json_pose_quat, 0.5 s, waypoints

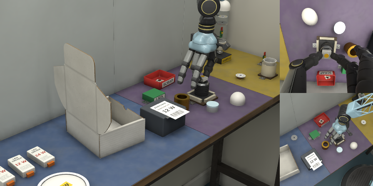R 530 -74 103, 0 0 -100, 39 92 0, 23, tips 0 -24 175, 30 95 176, 0 23 177, -30 99 175. Camera 198 1558 820, 31 -85 -44, -94 -34 1
{"arm": {"position": [0.530, -0.074, 0.103], "rotation": [0.000, 0.201, 0.980, 0.001], "gripper": 0.023, "thumb": [0.000, -0.024, 0.175], "index": [0.030, 0.095, 0.176], "middle": [0.000, 0.023, 0.177], "ring": [-0.030, 0.099, 0.175]}}

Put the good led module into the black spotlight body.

{"arm": {"position": [0.530, -0.073, 0.098], "rotation": [0.001, 0.201, 0.980, 0.000], "gripper": 0.008, "thumb": [0.000, -0.005, 0.168], "middle": [0.000, -0.005, 0.166]}}
